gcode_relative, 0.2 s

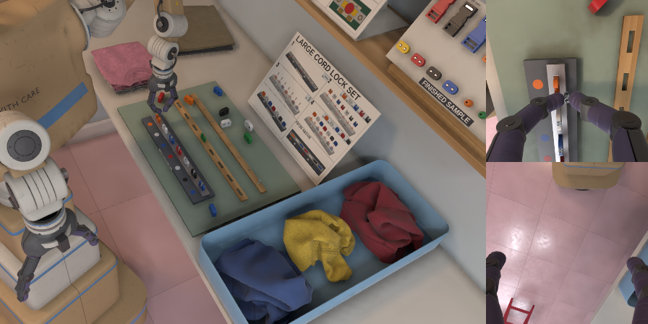R 388 -130 350, 0 0 -100, 0 100 0, 126, tips 0 -74 146, 0 74 147. L 24 487 78, 0 1 -100, 33 94 1, 4, tips 0 10 146, 0 -10 146. Base. Camera 812 -316 1153, -33 57 -75, 77 63 14

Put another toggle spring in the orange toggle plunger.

T2 G91 G1 X-3.4 Y-8.4 Z-2.0 A0.7 B0.1 C0.0 S0.7
